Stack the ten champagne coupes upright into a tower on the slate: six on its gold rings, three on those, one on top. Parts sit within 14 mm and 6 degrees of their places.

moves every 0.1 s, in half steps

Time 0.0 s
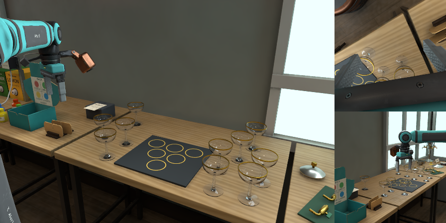C520 R395574487500600500430500571110

R501498498
R507502496502498499500
R520508493503498497500
R542518488508494492500
R564530484514490487500
R583542483521482483500
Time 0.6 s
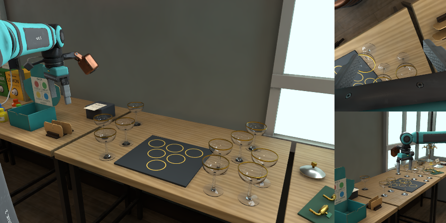C520 R401577486504600504428500569110

R592546481526478478500
R596548482531476475500
R593548483534476474500
R593550485535476476500
R594552488535476476500
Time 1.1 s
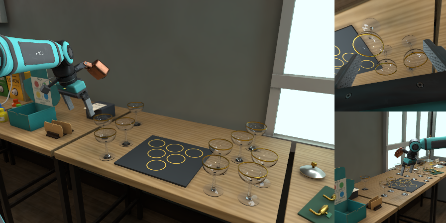C520 R421588482518595527417500556110

R590556489532478480500
R583558493529482483500
R563552496521486489500
R546542500514492493500
R525528500507496496500
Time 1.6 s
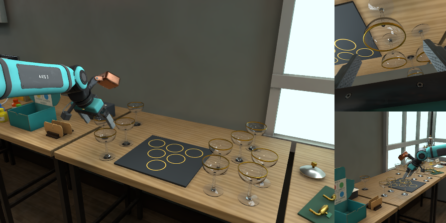C520 R437600481523585547410500544110

hold
hold
hold
hold
R500498500
hold
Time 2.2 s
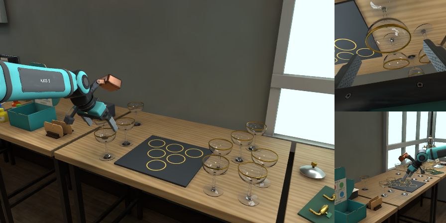C520 R438602481523584548410500544110

R499496498
hold
hold
hold
R500500500
R501512504
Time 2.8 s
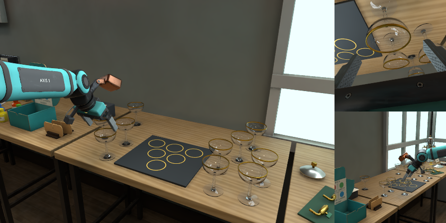C520 R438602481523585548410500544110

R506524508
R509540515
R509546515
R507542514
R504530509
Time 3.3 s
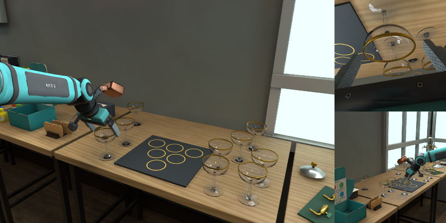C520 R440610484523585548410500544110

R503514505
hold
hold
R499498498500500500470
hold
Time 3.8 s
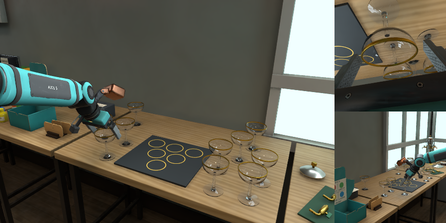C520 R440612485523585548410500544110

hold
hold
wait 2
R501496498
R502484499
R506470500
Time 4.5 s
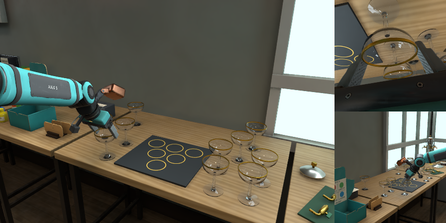C520 R441611485523585548410500544084

R525450500
R547438502
R582438503
R606446507
R626462508
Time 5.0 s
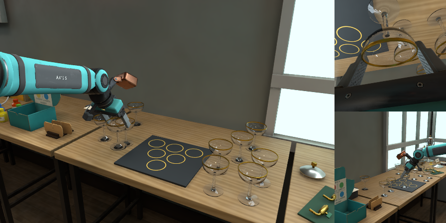C520 R455600486523585548410499543084

R632474508501502498500
R636492509
R632506508
R616522508
R595530507
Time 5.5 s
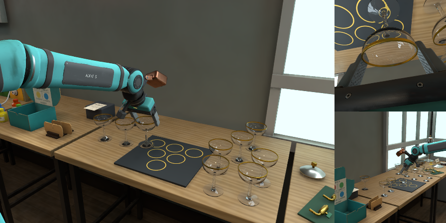C520 R483600488523585548410500544084

R565532503
R543528501
R519518499
R506506500500502500500
hold
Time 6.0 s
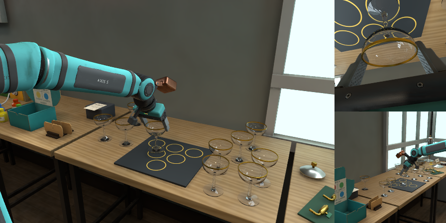C520 R491605489524585548410500545084

hold
hold
R501504498
R501512498
R501518498
R499518498
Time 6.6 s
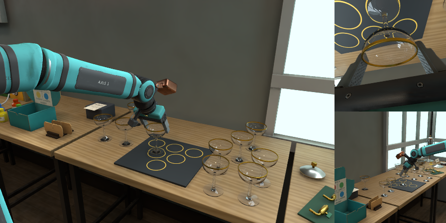C520 R491608489524585548411500545084

R499514498
R499510498
hold
hold
hold
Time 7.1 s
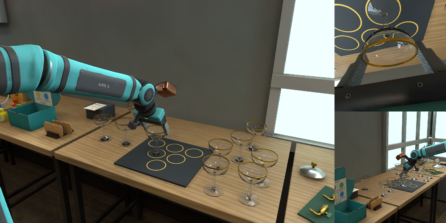C520 R491610489524585548411500545084

R499498498500500500526
hold
hold
hold
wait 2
R497486495
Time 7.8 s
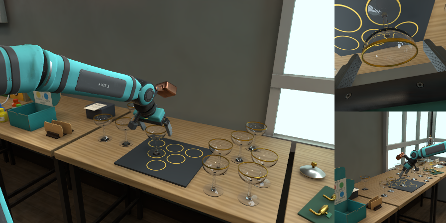C520 R491610489524585548411500545110

R497472489
R499454479
R508442471500504500500
R526438463500508500500
R549438455502514499500
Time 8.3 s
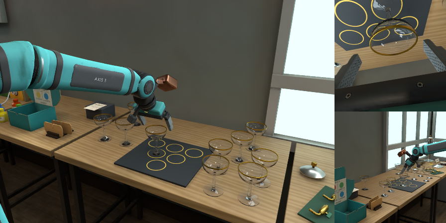C520 R492601484525585547411500546110

R576452446502520499500
R599466439502526499500
R613482439501532498500
R622494439501534496500
R624504440501536496500
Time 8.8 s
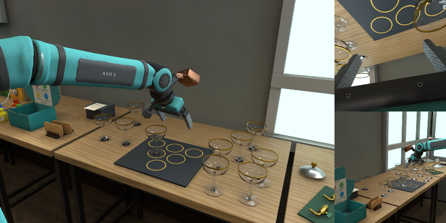C520 R512594472534584543422499562110

R623510442501534496500
R620516445501532496500
R617522450501530496500
R604526457501524496500
R589528468501518498500
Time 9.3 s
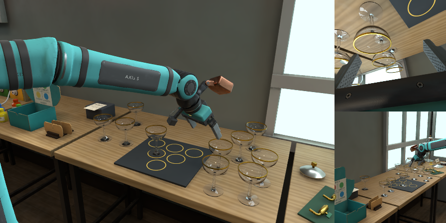C520 R538598461544583535438500579110

R564526478501512498500
R543520487
R520512493
hold
R501500498
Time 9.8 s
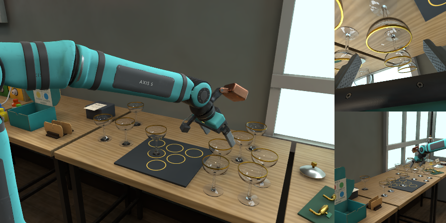C520 R548603458546582533443500582110

hold
hold
R501510502
R507522506
R512536509
R513540512
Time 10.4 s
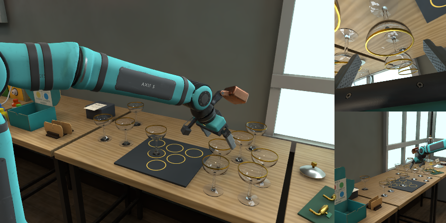C520 R549606458547582533443500582110

R510536509
R507528506
R503514503
hold
hold
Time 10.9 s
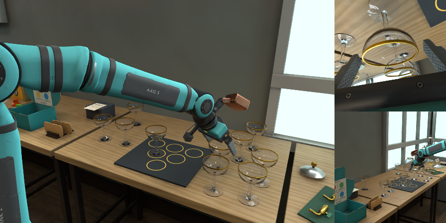C520 R551612460547582533443500582110

R498496499500500500470
hold
hold
hold
R498496499
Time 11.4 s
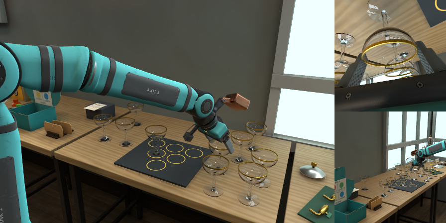C520 R551612460546582533443500582085

R496486499
R492474500500502500500
R478456506500506500500
R459446514500510500500
R436444524501520498500
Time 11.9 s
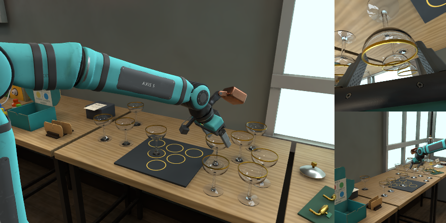C520 R547605461548582531446500584085

R415452531501530498500
R403464537501538498500
R402476536500542500500
R403490537499542502500
R405500537499540502500
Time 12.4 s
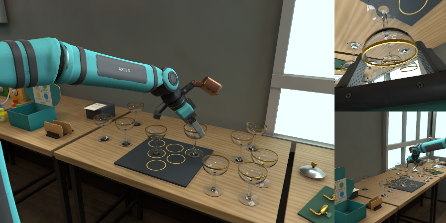C520 R527599469555582516472500596085

R414514535500534500500
R428524531500528500500
R449528522500518500500
R468526512
R484516504
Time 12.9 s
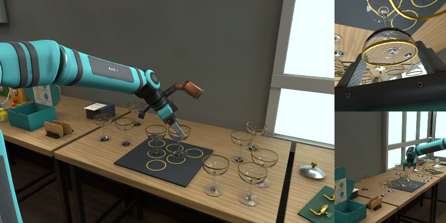C520 R514605475557582506488501599085

R494506500502502501500
hold
R499496498
hold
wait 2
R496504501
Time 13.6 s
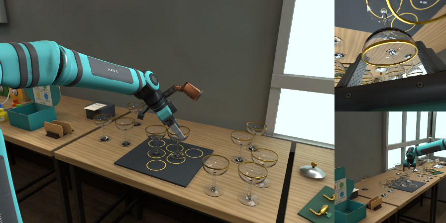C520 R514605475557582507489500599085

R493512502
R491518504
R491518502
R494514500
R496508499
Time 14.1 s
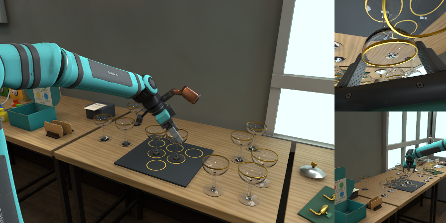C520 R512609476557582507489500599085

R498502499
hold
hold
R501498498500500500525
hold
hold
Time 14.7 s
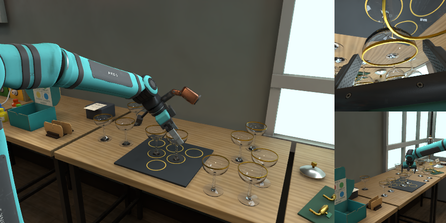C520 R512610476557582507489500599110

hold
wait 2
R497484497
R497468497
R511448497500496500500
R533438494500492500500
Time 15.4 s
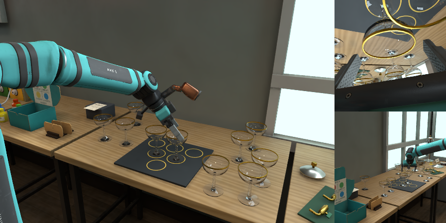C520 R513604476557582507487500599110

R570436494500486500500
R599440495501478498500
R621454497501472496500
R631472497501466496500
R635490496501464496500
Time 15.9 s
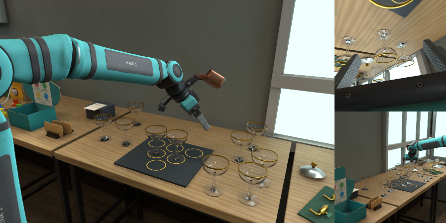C520 R536595475555582518469500595110

R637504499503462497500
R636514501503464495500
R632520502503466495500
R617526502501472496500
R598528503501480496500
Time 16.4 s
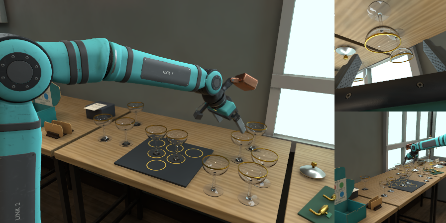C520 R564599475550581532446500584110

R571526504501488498500
R547520504502494499500
R524510502
R508504500501498498500
hold
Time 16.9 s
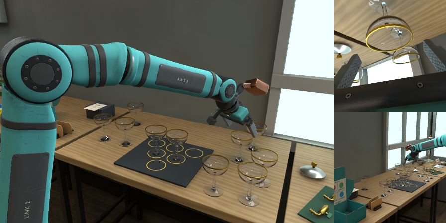C520 R573603476549580535442500582110

hold
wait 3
R501508502
R507520506
R512536509
R513542512
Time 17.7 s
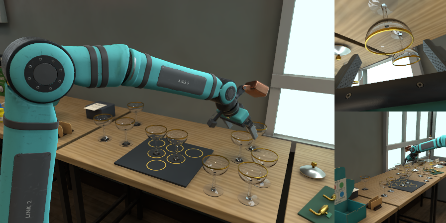C520 R574606477549580535442500582110

R510538509
R507528506
hold
R500504500
hold
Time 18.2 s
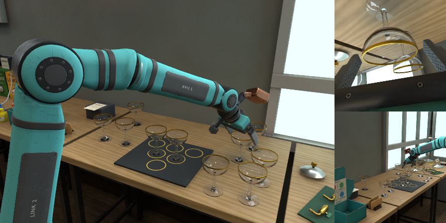C520 R576612478549580535442500582110

R498498499500500500470
hold
hold
hold
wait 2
R498490499
